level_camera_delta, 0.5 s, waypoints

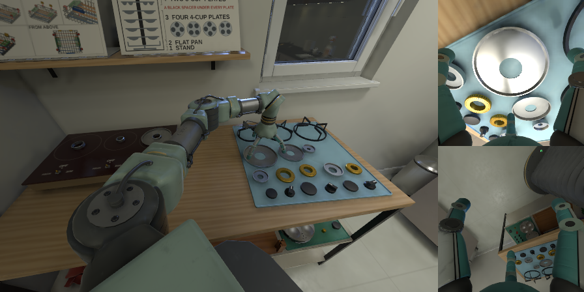R 450 256 -128, 0 100 0, -64 0 77, 142, tips 0 -82 147, 71 41 147, -71 41 147. L 202 503 574, 0 100 0, -23 0 97, 142, tips 0 99 136, 85 -49 136, -85 -49 136. Base. Head 50 40. Camera 559, 0 65 76, 100 0 0

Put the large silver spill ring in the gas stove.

R500500500500500500500 L499523500500512500500t500499500i500500500m500500500 B500500500
